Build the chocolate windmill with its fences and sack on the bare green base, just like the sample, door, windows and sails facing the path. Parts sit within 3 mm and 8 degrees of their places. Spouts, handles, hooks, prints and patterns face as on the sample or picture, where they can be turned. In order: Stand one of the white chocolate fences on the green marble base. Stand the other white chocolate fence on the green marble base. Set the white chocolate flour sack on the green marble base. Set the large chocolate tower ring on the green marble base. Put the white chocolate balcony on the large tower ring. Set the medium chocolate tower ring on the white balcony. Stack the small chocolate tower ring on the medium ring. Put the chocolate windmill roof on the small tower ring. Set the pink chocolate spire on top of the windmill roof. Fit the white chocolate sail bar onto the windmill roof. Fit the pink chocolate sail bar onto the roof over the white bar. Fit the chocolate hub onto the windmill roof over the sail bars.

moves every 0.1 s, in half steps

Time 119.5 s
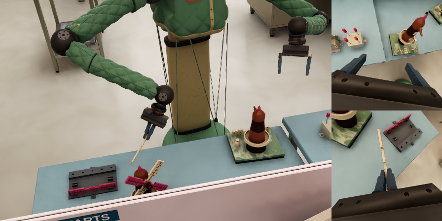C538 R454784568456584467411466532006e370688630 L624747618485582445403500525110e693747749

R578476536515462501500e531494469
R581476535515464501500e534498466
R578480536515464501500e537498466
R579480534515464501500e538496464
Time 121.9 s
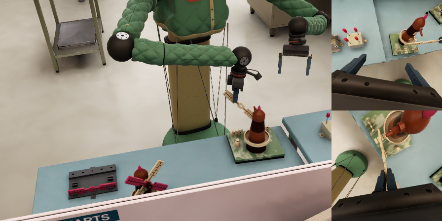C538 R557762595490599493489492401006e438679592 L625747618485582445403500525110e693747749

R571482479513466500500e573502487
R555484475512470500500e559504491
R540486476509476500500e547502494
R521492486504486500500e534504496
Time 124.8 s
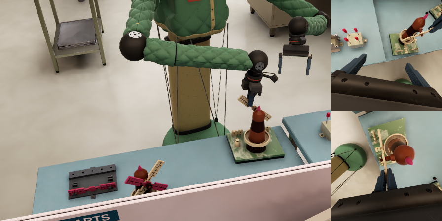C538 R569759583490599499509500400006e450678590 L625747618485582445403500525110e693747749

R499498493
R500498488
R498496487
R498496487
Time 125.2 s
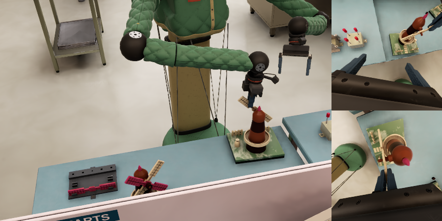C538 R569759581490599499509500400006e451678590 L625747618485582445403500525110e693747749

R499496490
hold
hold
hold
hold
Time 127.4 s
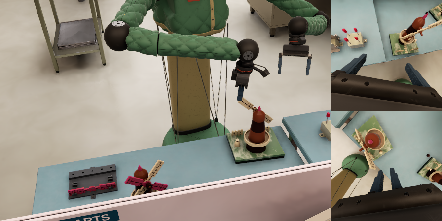C538 R553737566490599497471494405020e437667592 L624747618485582445403500525110e693747749

R419488460494540499500
R418496462493540501500
R416498461493540501500e451502514
R418504467494538499500e453502515 Le496504491
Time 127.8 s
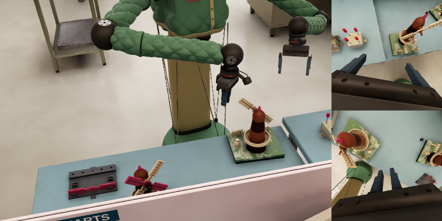C538 R537737558489599495445490417020e423666596 L625747618485582445403500525110e693746750

R418506467494540499509
R415512467494540499500
R416508466494540499500
R414516469494540499500
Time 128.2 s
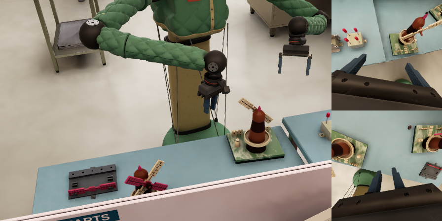C538 R520740551489599494423488437029e411667600 L625747618485582445403500525110e693746750

R415518472493540501500
R417518473493540501500e463510518
R419518474494540499500e463508518
R417520473494540499500e467512519
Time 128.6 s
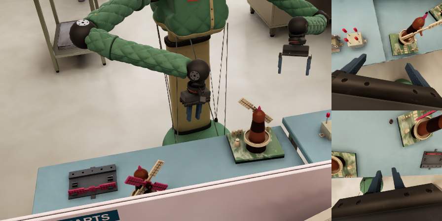C538 R503744544488599493408486462029e400668606 L624747618485582445403500525110e693746750

R416524475494540499500e470516518
R420524475494540499500
R418526476493540501500
R417528477493540501500
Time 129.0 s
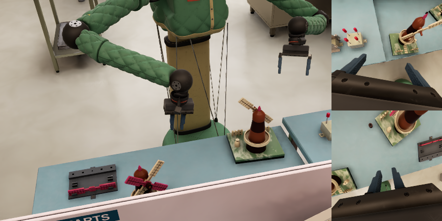C538 R486750539486599493402485491029e391671611 L624747618485582445403500525110e693746750

R418528478494540499500
R420528479494540499500
R420530479493540501500
R420532479493540501500e484510512
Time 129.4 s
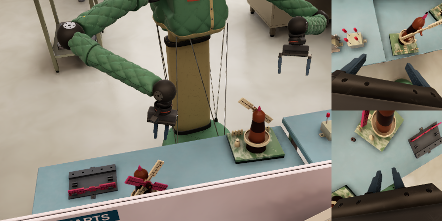C538 R469757534484598493403486520029e383675617 L624747618485582445403500525110e693746750

R424530481494538499500
R421532482494540499500
R423534483493540501500
R424536486493538501500
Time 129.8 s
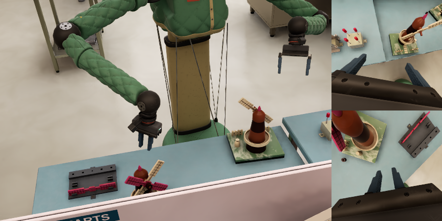C538 R453765529482598493413488547029e378677621 L624747618485582445403500525110e693746750

R424536486494538499500
R424538486494540499500
R423540487493542501500
R428538490493538501500e499512502
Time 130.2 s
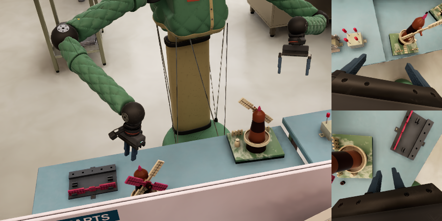C538 R437773526481598494430491571029e374680625 L624747618485582445403500525110e693746750

R427540492494538499500
R427540492494540499500
R426546494493540501500
R429548496493540501500
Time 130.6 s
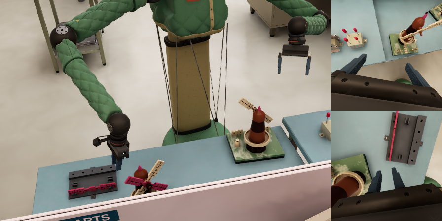C538 R421783524480598495453494588029e371683628 L624747618485582445403500525110e693747749

R430550498493540501500
R435550503494538499500
R443546505494534499500
R455538507496528500500
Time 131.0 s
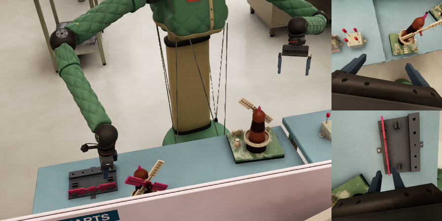C538 R408794524480598497478498597029e369687630 L624747618486582445403500525110e693747750

R471524507496520500500
R485510506497512501500
hold
R504494502
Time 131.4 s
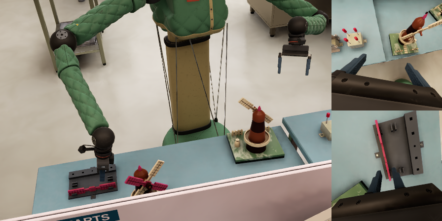C538 R405797524480598497485500599029e369689631 L624747618485582445403500525110e693746750

hold
R501496503
hold
R503494504
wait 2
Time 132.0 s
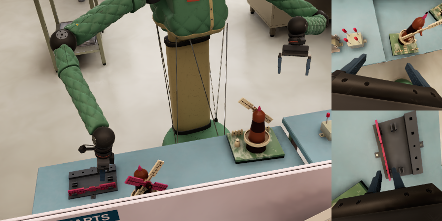C538 R406797524479598497485500599029e369689631 L624747618486582445403500525110e693747750

hold
R501508503
R499524502e522512480
R497542501
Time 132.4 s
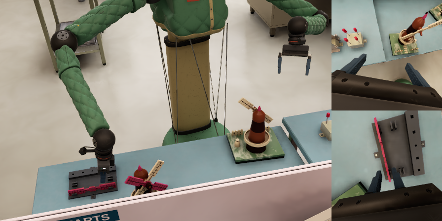C538 R405800524479598497485500599029e370689630 L624747618486582445403500525110e693746750

R496552500
R496554503499498502500
R497546501
R499530502
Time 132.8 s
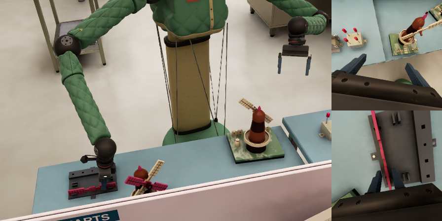C538 R404812524479598497484500599029e373694628 L624747618486582445403500525110e693746750

R499516502
R501504503
hold
hold
R501496503500500500479
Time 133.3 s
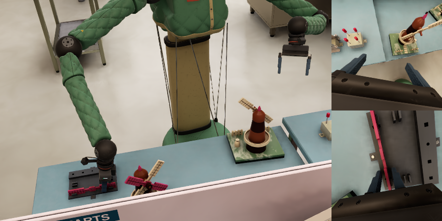C538 R404814524479598497484500599029e374695628 L624747618486582445403500525110e693746750

hold
hold
hold
R501494503
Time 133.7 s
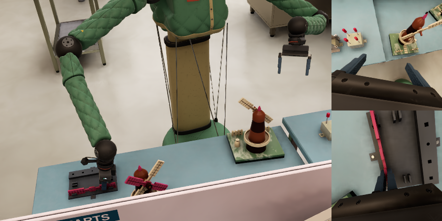C538 R404814524479598497484500599006e374695628 L624747618486582445403500525110e693746750

R501494503500500500497
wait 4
R501496503
hold
hold
R501496503500500500524
hold
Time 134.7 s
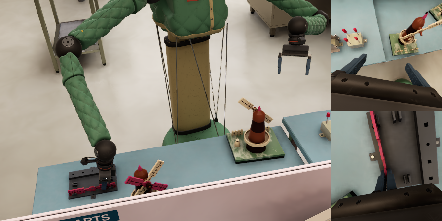C538 R404814524479598497484500599004e374695628 L624747618486582445403500525110e693746750

hold
hold
hold
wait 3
R504486502
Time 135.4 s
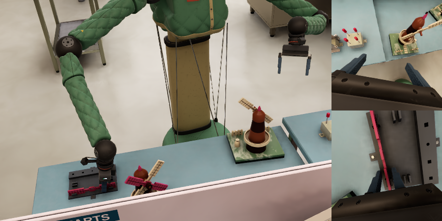C538 R404814524479598497484500599029e374695628 L624747618486582445403500525110e693746750

R504476502
R505460503
R507448504
R507438504
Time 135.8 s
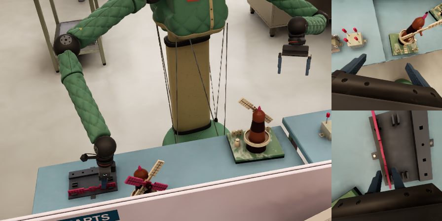C538 R405807524479598497484500599029e372693629 L624747618485582445403500525110e693746750

R506440506
R504450505
R504462505e504488493
R503480504e508494489
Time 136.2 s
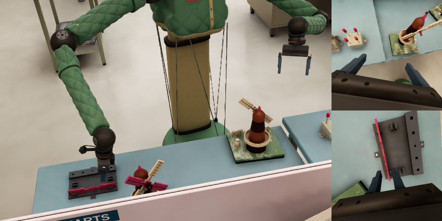C538 R406797525479598497484500599029e369689631 L624747618486582445403500525110e693746750

hold
R501496503
hold
R501498503
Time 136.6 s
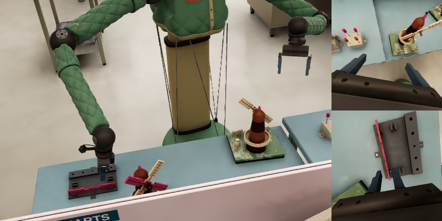C538 R406797524479598497484500599029e369688631 L624747617485582445403500525110e693747749

R501508503
R499524502498502499500
R496542500
R494552499
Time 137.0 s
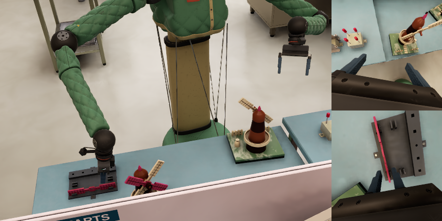C538 R405802524480598497485500599029e370690630 L624747618485582445403500525110e693747749

R496552500
R497544501
R499530502
R499516502
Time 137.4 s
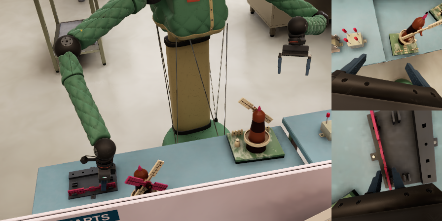C538 R404812524480598497485500599029e373695628 L624747617486582445403500525110e693747749

R501504503
hold
R501496503500500500479
hold
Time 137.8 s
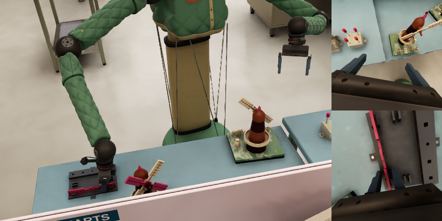C538 R404813524480598497485500599028e373696628 L624747618485582445403500525110e693747749

hold
hold
R501496503500500500497
hold
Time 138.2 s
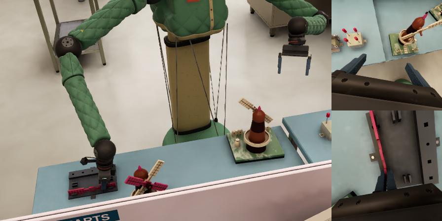C538 R404813524480598497485500599004e373696628 L624747618486582445403500525110e693747749

hold
R503498504500500500503
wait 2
R502496501500500500497
hold
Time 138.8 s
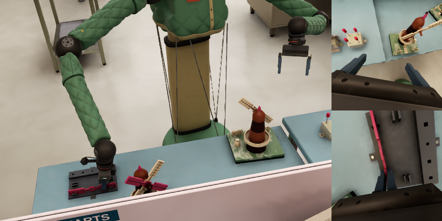C538 R404813524480598497485500599005e373696628 L624747618486582445403500525110e693747749

hold
R501496503500500500508
hold
hold
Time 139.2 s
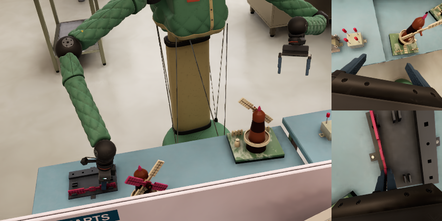C538 R404813524480598497485500599005e374696628 L624747618485582445403500525110e693747749

hold
hold
R501496503500500500490
hold
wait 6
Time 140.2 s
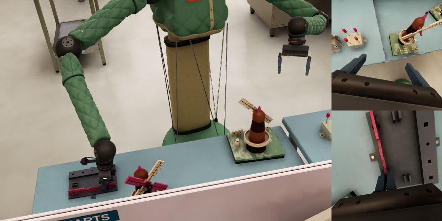C538 R404813524480598497485500599004e374696628 L624747618486582445403500525110e693747749

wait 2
R501490503
R501484503
R504474502
R505470503
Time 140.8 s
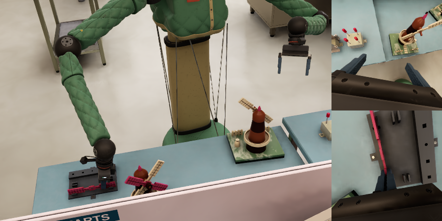C538 R404811524480598497485500599004e373695628 L624747618486582445403500525110e693747749

R512462507
R523460512
R548454524
R569450536
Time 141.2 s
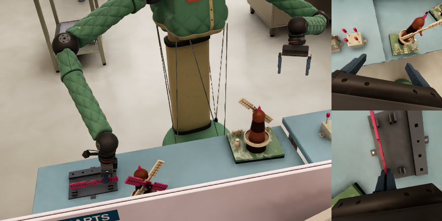C538 R409804526480598497485500599004e370692630 L624747618486582445403500525110e693747749

R586450542
R595452547e508484489
R597454548
R600456550
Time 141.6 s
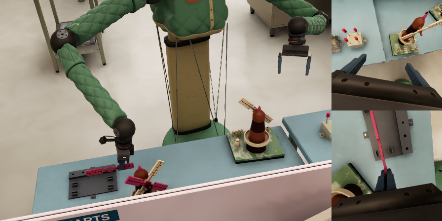C538 R428794535480598497485500599004e370688630 L624747618485582445403500525110e693747749

R601460553
R598460551
R599460552e530496471
R604462552e534494466
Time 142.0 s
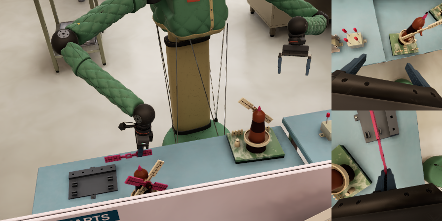C538 R449787546480598497485500599004e372687627 L624747618486582445403500525110e693747749

R602464551
R600466550
R602466551501500498500
R602466551500500496500e549504461
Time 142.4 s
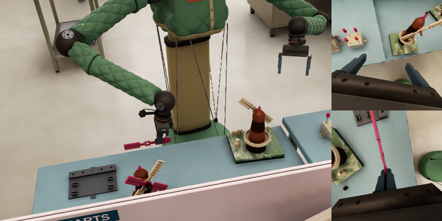C538 R470780556480598497485500599004e378686622 L624747618485582445403500525110e693747749

R604468552500500491500e544504465
R606468551503502486500e543504467
R607470549503502481500
R610470549504502477500
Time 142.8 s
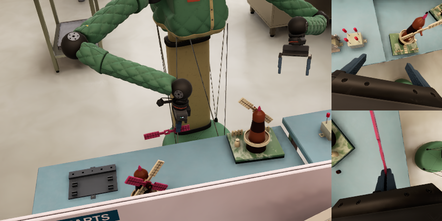C538 R491774566488599498486500599004e385687616 L624747618485582445403500525110e693747749

R610470549503502474500
R610472549503502474500e538516475
R609472546503500474500e545512472
R609472546503500474500
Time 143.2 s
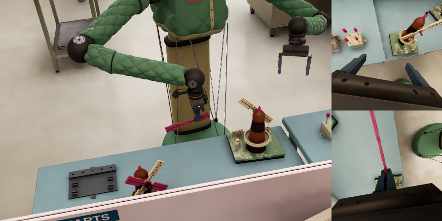C538 R514769576506600500487500599004e392689612 L624747618485582445403500525110e693747749

R613470543503502474500
R615472544502502476500
R612474541502502476500e561526472
R615476540503502474500e561522472
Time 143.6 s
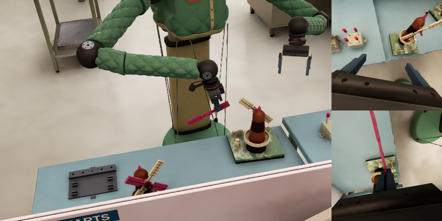C538 R538763585523597502488501599004e402694607 L624747618485582445403500525110e693747749

R615476535503502474500
R614478533503502474500
R610482524504502477500
R605484516503502479500e568550485
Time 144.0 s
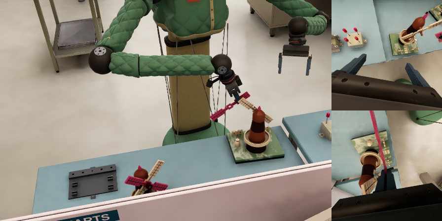C538 R562759591539592504490500599004e415700602 L625747618485582445403500525110e693747749

R598488508503502479500e568562492
R595492502501502478500
R575496493501502482500
R551498489500500487500
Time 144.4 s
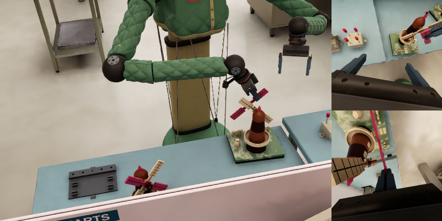C538 R582758592552585505491500600004e427710601 L625747618485582445403500525110e693747749

R525498491
R506498497499500497500
hold
hold
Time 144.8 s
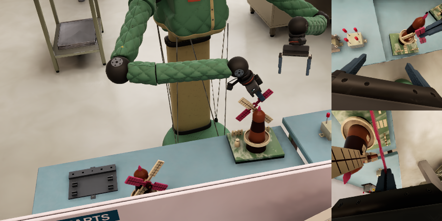C538 R585758590554584505491500600004e429711600 L624747618485582445403500525110e693747749

hold
hold
hold
R495498502
R495498502
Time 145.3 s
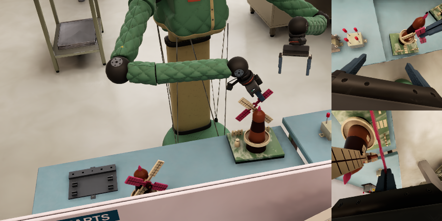C538 R585759590554584505491500600004e429711600 L625747618485582445403500525110e693747749

hold
hold
R497496501
R498496499
R498494492
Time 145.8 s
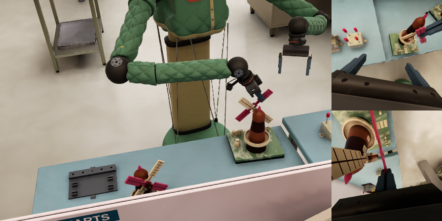C538 R585759590554584505491500600004e429711601 L625747618485582445403500525110e693747749

R498494487
R499494481
R500496479
R499498481
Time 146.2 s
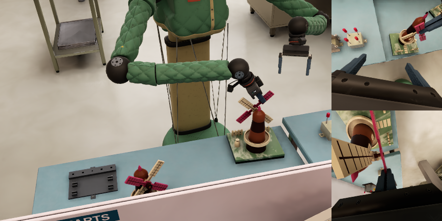C538 R585758586554584505491500600004e430711600 L625747618485582445403500525110e693747749

R498498487
R497496494
hold
hold
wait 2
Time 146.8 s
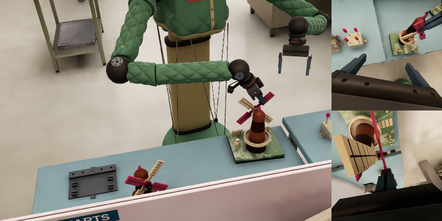C538 R585758584554584505491500600004e430711600 L625747618485582445403500525110e693747749

R497498501
R499498497
R499498493
R499496490
R498496492
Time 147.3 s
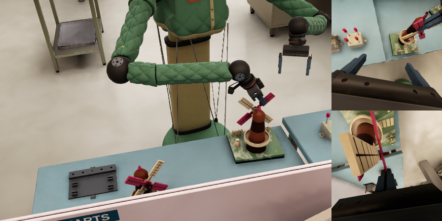C538 R586758583554584505491500600004e431711600 L625747618485582445403500525110e693747749

R497496496
hold
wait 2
R497498501
R498498499500500500516
